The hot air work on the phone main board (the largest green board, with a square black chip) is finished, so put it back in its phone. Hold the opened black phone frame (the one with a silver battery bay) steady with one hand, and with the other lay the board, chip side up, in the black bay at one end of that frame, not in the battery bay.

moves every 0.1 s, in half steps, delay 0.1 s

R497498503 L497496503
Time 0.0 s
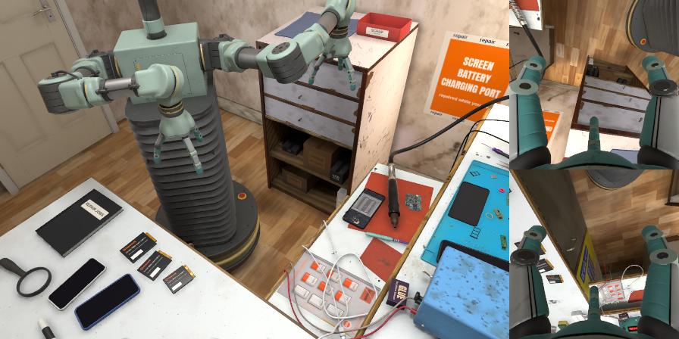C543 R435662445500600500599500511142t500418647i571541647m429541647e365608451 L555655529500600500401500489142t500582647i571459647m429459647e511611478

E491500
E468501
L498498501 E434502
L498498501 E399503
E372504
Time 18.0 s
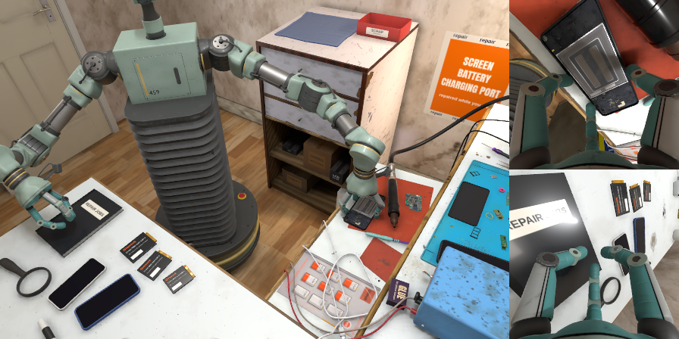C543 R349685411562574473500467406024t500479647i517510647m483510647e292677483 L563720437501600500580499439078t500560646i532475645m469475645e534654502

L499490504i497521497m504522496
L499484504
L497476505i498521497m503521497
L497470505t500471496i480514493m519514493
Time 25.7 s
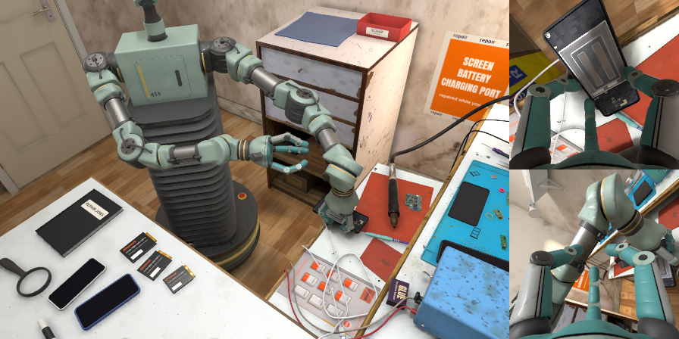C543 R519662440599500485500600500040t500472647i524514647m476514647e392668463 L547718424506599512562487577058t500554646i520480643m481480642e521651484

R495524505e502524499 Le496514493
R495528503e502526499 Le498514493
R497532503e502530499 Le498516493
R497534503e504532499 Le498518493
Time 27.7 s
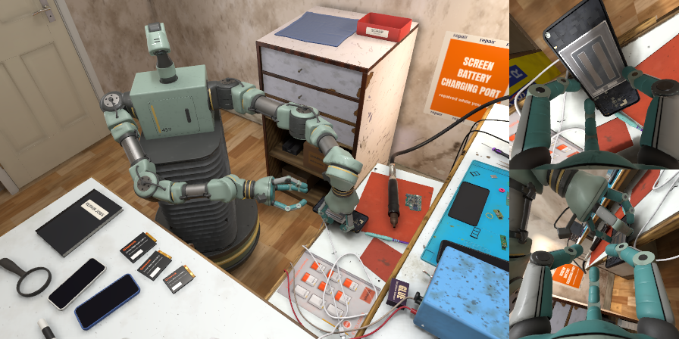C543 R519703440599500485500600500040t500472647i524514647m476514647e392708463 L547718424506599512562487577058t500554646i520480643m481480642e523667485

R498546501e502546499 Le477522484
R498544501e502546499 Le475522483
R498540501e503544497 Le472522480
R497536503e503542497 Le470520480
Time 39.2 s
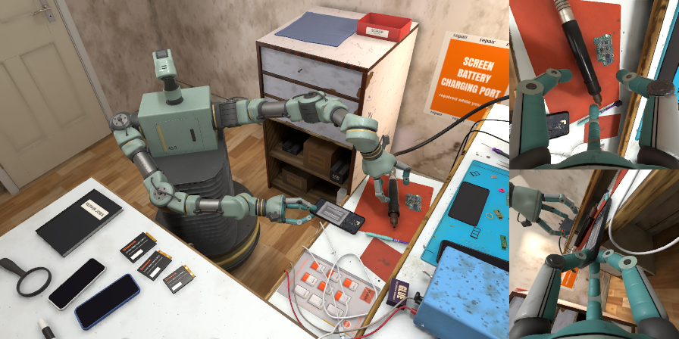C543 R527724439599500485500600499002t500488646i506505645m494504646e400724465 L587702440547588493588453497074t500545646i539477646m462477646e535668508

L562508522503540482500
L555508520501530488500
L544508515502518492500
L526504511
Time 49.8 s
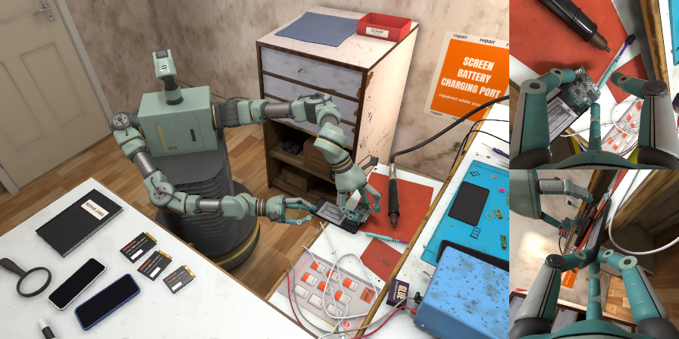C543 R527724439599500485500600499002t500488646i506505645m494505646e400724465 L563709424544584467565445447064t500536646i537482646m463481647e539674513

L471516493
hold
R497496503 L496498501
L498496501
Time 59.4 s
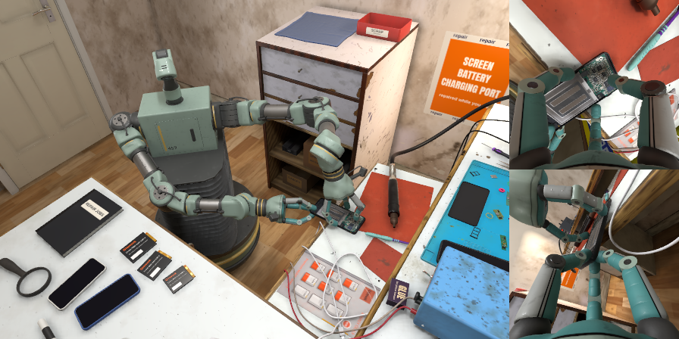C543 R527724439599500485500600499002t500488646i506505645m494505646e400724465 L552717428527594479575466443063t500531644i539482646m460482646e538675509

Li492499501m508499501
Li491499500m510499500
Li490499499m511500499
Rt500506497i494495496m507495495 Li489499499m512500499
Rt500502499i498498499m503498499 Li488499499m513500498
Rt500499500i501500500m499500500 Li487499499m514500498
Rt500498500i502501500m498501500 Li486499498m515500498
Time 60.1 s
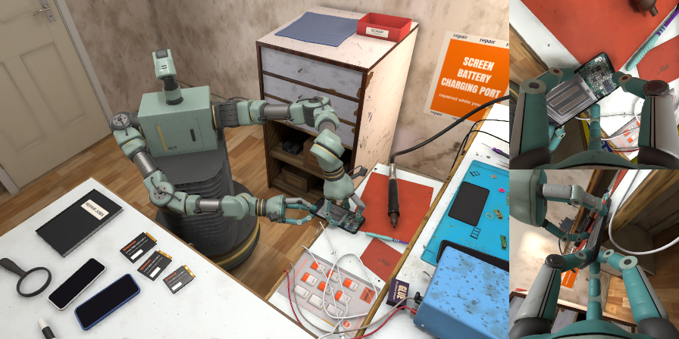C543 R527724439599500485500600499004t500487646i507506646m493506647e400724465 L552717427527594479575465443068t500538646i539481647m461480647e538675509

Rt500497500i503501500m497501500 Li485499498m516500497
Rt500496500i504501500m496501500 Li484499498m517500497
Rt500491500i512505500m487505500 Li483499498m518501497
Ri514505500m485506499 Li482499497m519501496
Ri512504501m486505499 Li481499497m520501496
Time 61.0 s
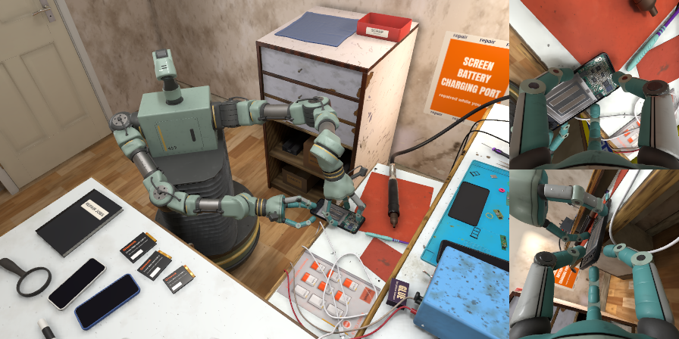C543 R527724439599500485500600499033t500477646i521512646m478513646e400724465 L552717427527594479575465443069t500538646i539480647m461480647e538675509

R478498505m501499500
R466498506 L500500502i475500494m526502494
R457496508 Li474500494m527502494
R460496510 Li473500494m528503493
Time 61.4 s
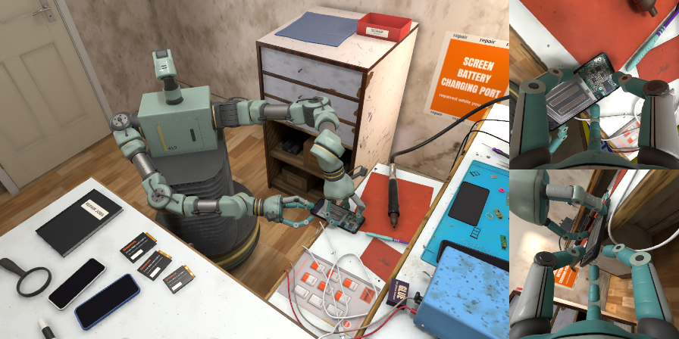C543 R524724440599500485500600499031t500477646i520512647m480512646e397727464 L552717427527594479575465443069t500538646i539480647m461479647e538675509

R471496507 Li472500493m529503492
Li471501493
Li470501493m531504492
Li469501492m532504491
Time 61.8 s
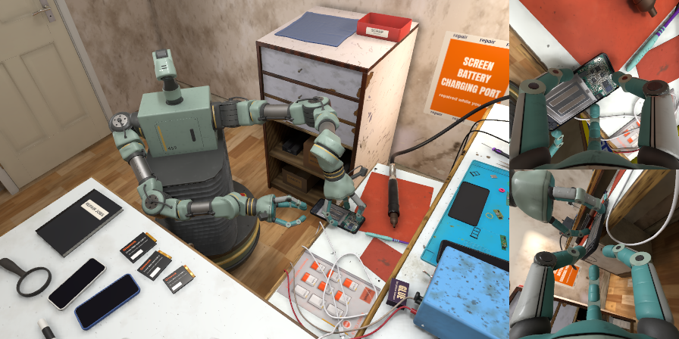C543 R519724441599500485500600500031t500477646i520512647m480512646e392731463 L552717427527594479575465443069t500538646i539479647m461479647e538675509

Lm533504491
Li468502491m534505490
Li467502491
Li466502490m535505489
R500498502 Li465502490m536506489
Li464503489m537506488
Li463503489m538506488
Li463503488m539506487
Li462503487m540507486
Li461504487
L500500502500502500500i460504486m541507485
L501498502500508500500i459504486m542507485
L506496501500516500500i459504485m543508484
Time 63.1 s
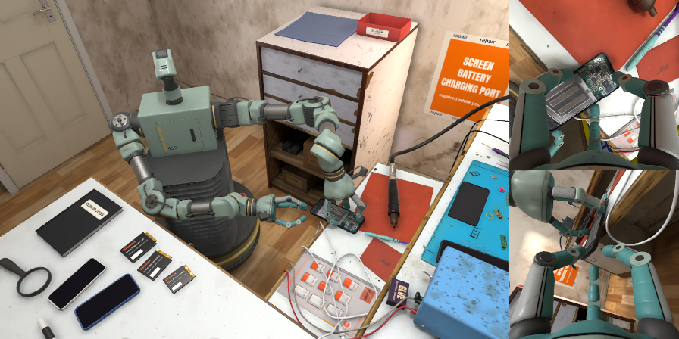C543 R519724440599500485500600499031t500477646i520512647m480512646e392731463 L552717427527594479574465443069t500538646i539479647m461479647e538675509

L510496501501526502500i458505485m544508484
L515496500501534502500i457506484m545508483
L516496500501540502500
L516496502500544500500i456507483m546508482
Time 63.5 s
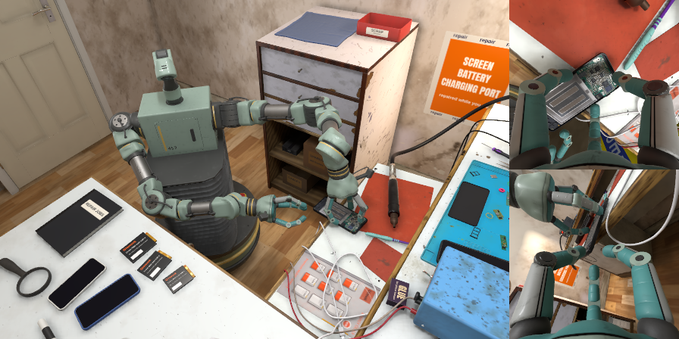C543 R519724440599500485500600499031t500477646i520512647m480512646e392731463 L554717427522594476565467431069t500538646i539478647m460479647e538675510

L516496502502546500500
L515496504502546500500i455508482
L515496504502546500500m546507482
L512496503500544500500
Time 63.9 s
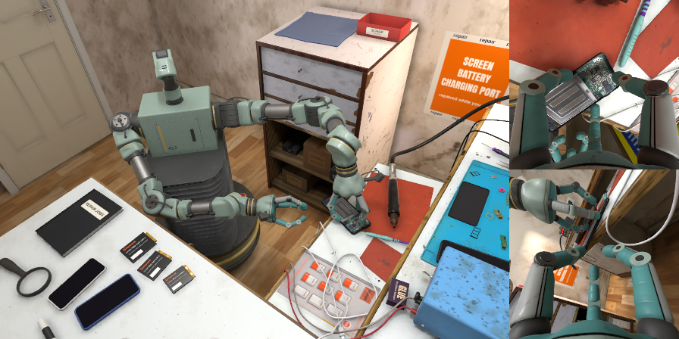C543 R519724440599500485500600499031t500477646i520512647m480512646e392731463 L557717427515595472544468416069t500538646i539478647m460479647e540676512

L509496504500544500500m547507482
L509496504500544500500i454508482
L509496506500546500500m547506482
L509496506500546500500
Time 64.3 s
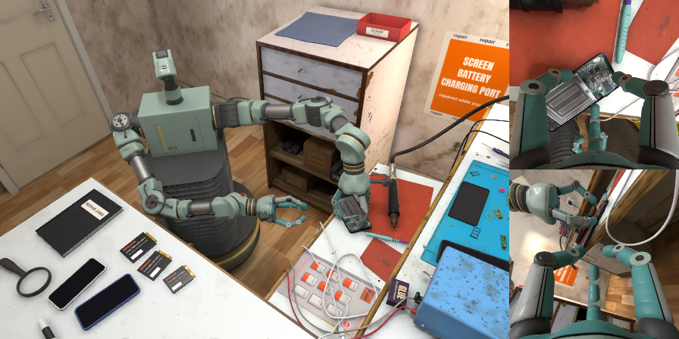C543 R519724440599500485500600499031t500477646i520512647m480512646e392731463 L559717427506595469520469407069t500538646i539478647m460479647e540677513

L506496508500546500500
L506496508500544500500i454508482
L506496510500544500500m547506482
L504496509498546500500
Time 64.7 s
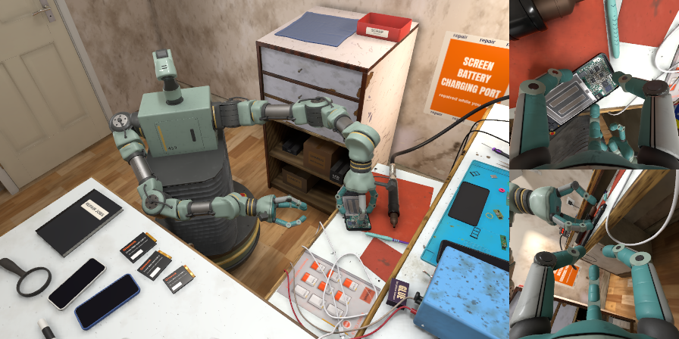C543 R519724440599500485500600499031t500477646i520512647m480512646e392731463 L561717428498595469494469405069t500538646i539478647m461479647e540677512

L503496511500546500500m547505482
L503498511500546500500
L501498511500544500500
L501498511500544500500i454507482m548506481
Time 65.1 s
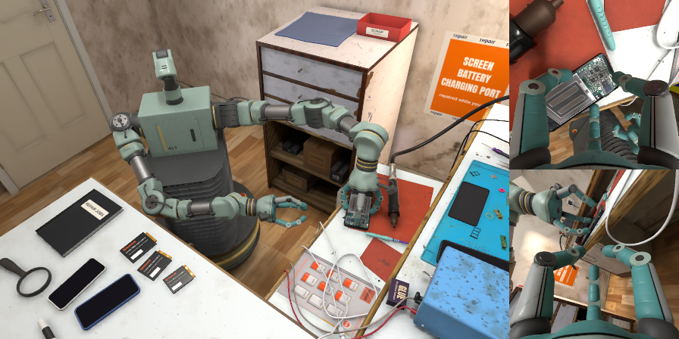C543 R519724440599500485500600499031t500477646i520512647m480512646e392731463 L562717430489595470468468411070t500538646i539478647m461478647e539676510

L499498510500542500500
L500500508500536500500
L497500505500528500500m548505481
L497500505500520500500
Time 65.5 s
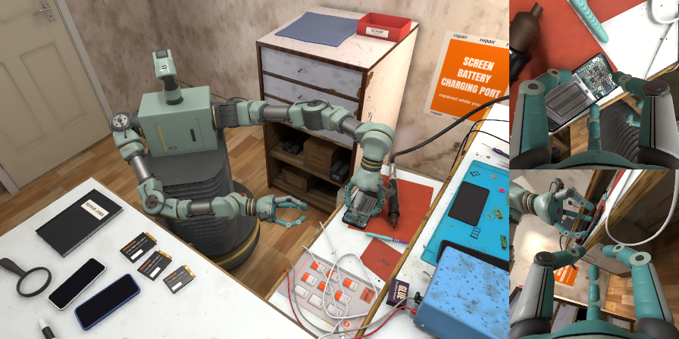C543 R519724440599500485500600499031t500477646i520512647m480512646e392731463 L562717431483595473449468420070t500538646i539477647m461478647e537676506

hold
Li454510482
hold
Li454511482
Lm548504481
L497498503500500500500i454512482
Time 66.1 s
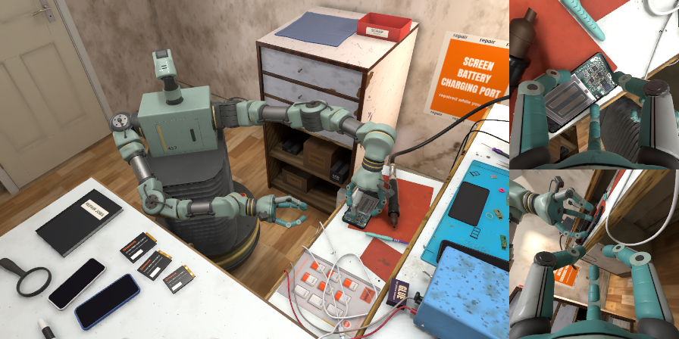C543 R519724440599500485500600499031t500477646i520512647m480512646e392731463 L562717431481595474443468425070t500538646i539475647m461479647e535675504

hold
Li455512482m548504481
hold
Lt500505500i458510484m545502483
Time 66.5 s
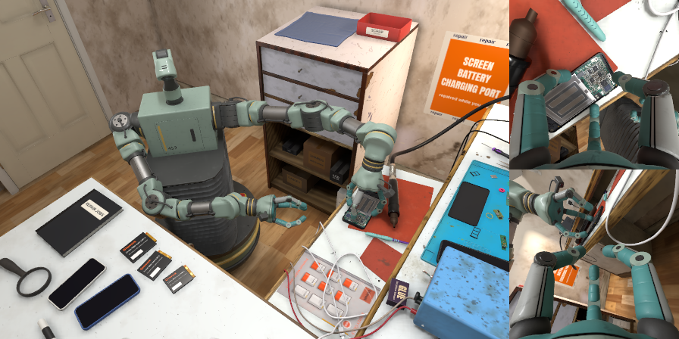C543 R519724440599500485500600499031t500477646i520512647m480512646e392731463 L562717431481595474443468424070t500538646i539476647m461478647e535675505

L495496503t500513500i464506488m539497486
Lt500516500i467504490m535495488
Li468503490m533495489
Lt500505500i469503491m532497490
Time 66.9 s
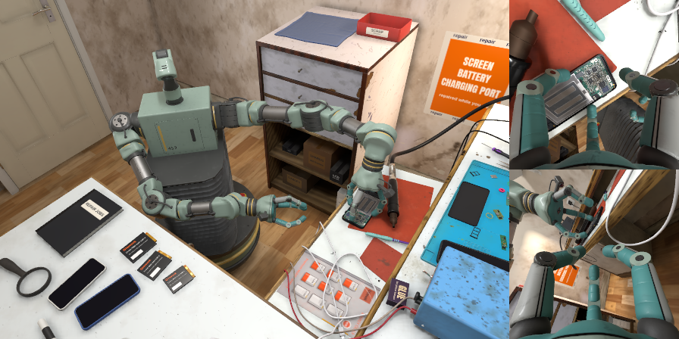C543 R519724440599500485500600499031t500477646i520512647m480512646e392731463 L562716431481595474443468424082t500552646i541475647m463472647e535675504

Li470503491m529500491
Li471503492m527500492
Li472502492m526501492
Li473502493m524501493
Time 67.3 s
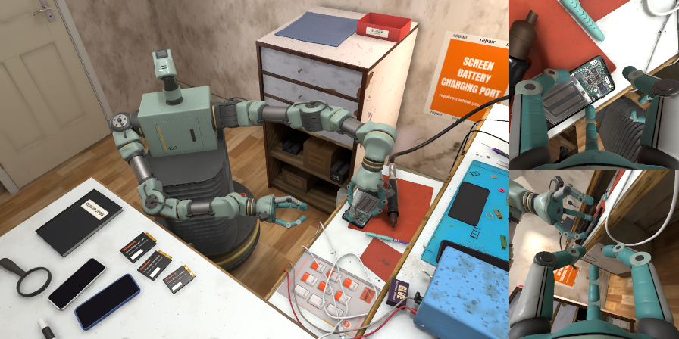C543 R519724440599500485500600499031t500477646i520512647m480512646e392731463 L562716431481595474443468424085t500555646i541474647m463470646e535675504

Li474502494m523501494
Li475501494m521502495
Li477501495m520502496
Li478501495m518502496
Li479500496m516502497
Li481500496m515502497
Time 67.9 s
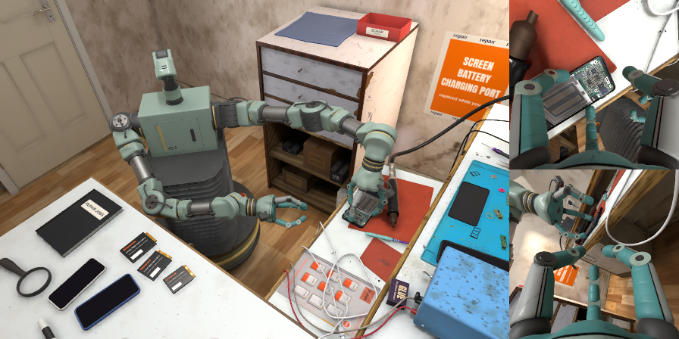C543 R519724440599500485500600499031t500477646i520512647m480512646e392731463 L562716431481595475443468424085t500555646i541474646m462470646e535675504

Li482500497m513502498
Li483499497m512502498
Li485499497m510502498
Li486499498m509502499
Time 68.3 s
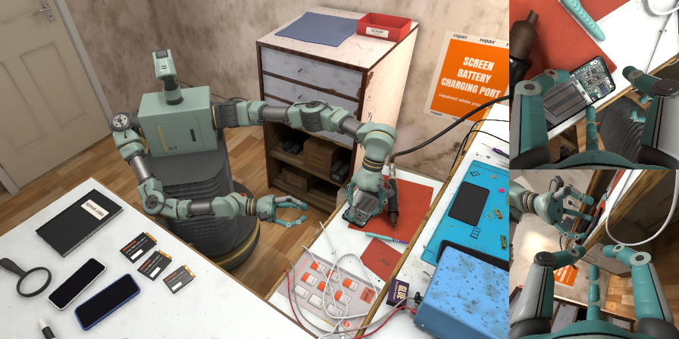C543 R519724440599500485500600499031t500477646i520512647m480512646e392731463 L562716431481595475443468425085t500555646i540474646m462470646e535675504

Li488499498m508503499
Li490498499m506503500
Li491498499m505503500
Li493498499m505500500
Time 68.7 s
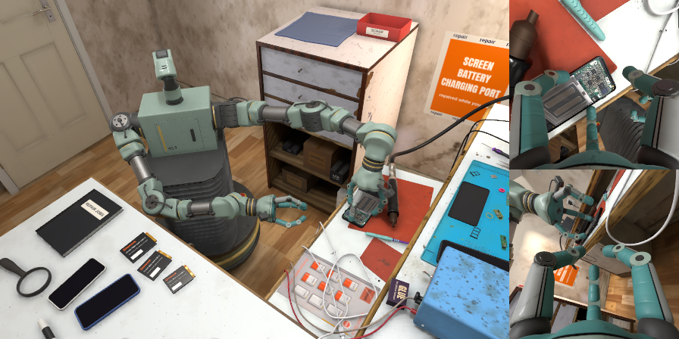C543 R519724440599500485500600499031t500477646i520512647m480512646e392731463 L562716431481595475443468425085t500555646i539474646m461471646e535675504

Li495498499m504501500
Li497498500m502501501
Li498498500m501501501
Li500497500m500501501
Li501497500m498500500
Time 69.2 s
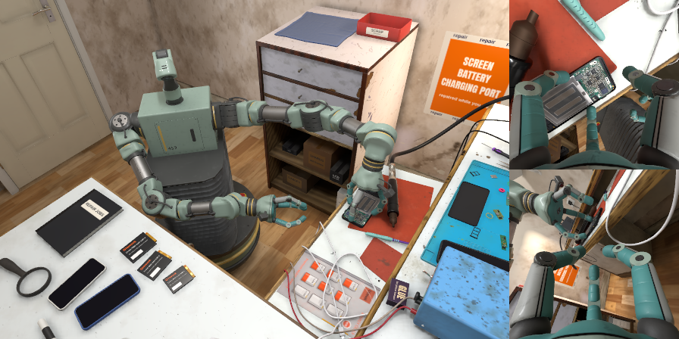C543 R519724440599500485500600499031t500477646i520512647m480512646e392731463 L562716431481595475442468425085t500555646i539473646m460471647e535675504

Li503497500m497500500
Li504497500m495500500
Li505498500m495501500
Li504499500m495501500
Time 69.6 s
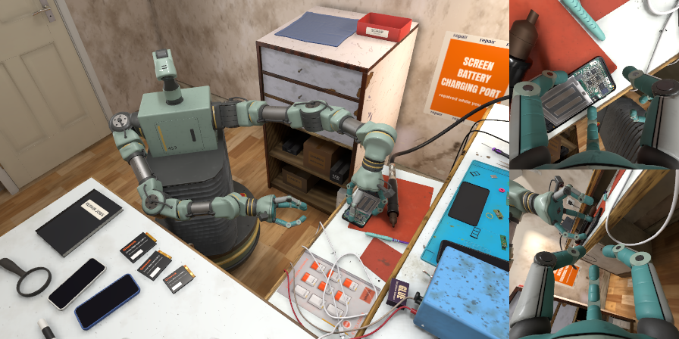C543 R519724440599500485500600499031t500477646i520512647m480512646e392731463 L562716431481595475443468425089t500555646i541470646m458472647e535675504

Li505502500m496501500
Li504503500
hold
hold
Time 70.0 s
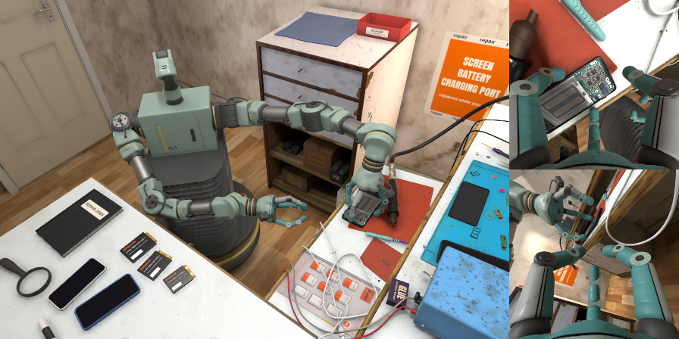C543 R519724440599500485500600499031t500477646i520512647m480512646e392731463 L562717431481595475443468425094t500555646i547471646m453473647e535675504

hold
hold
L495498503
L495498505
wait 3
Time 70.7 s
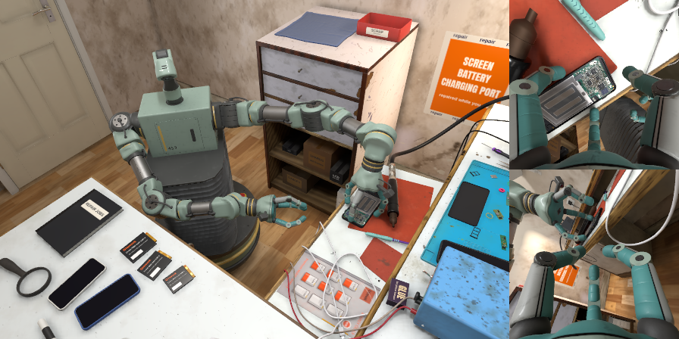C543 R519724440599500485500600499031t500477646i520512647m480512646e392731463 L562717432481595474443468425094t500555646i548473646m452473647e536675505

L495486503
L495472505
L490446508
L482428514
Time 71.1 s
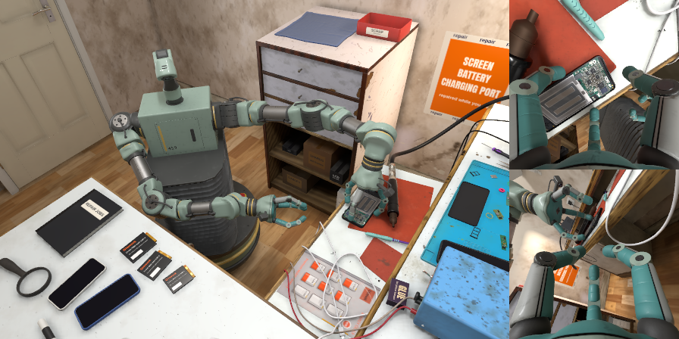C543 R519724440599500485500600499031t500477646i520512647m480512646e392731463 L562716432481595474443468425094t500555646i548473646m452473647e535674505

L469420525
L456426534
L456440536
L461454531
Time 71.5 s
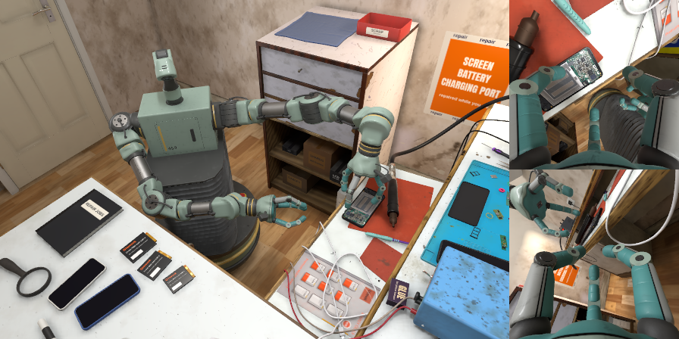C543 R519724440599500485500600499031t500477646i520512647m480512646e392731463 L558703435481595474443468425094t500555646i548473646m452473647e535668509

L474472520
hold
hold
hold
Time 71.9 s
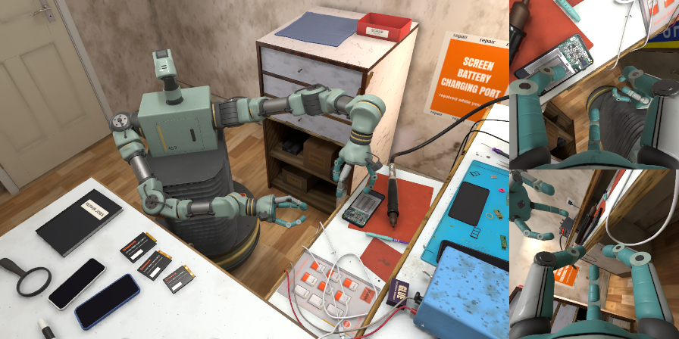C543 R519724440599500485500600499031t500477646i520512647m480512646e392731463 L553697439481595474443468425094t500555646i548473646m452473647e537666514

hold
hold
hold
hold
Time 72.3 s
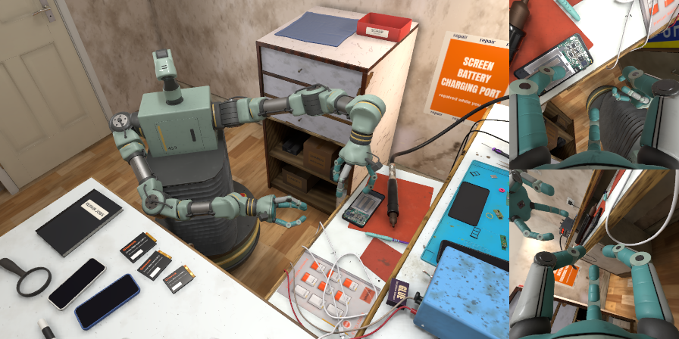C543 R519724440599500485500600499031t500477646i520512647m480512646e392731463 L553697439481595474443468425094t500555646i548473646m452473647e537666514

hold
hold
hold
hold
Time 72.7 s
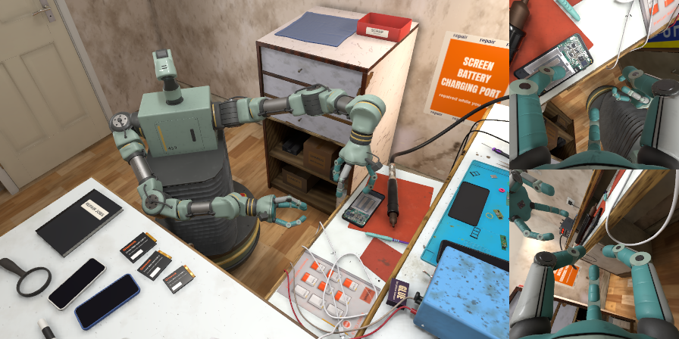C543 R519724440599500485500600499031t500477646i520512647m480512646e392731463 L553697439481595474443468425094t500555646i548473646m452473647e537666514

done
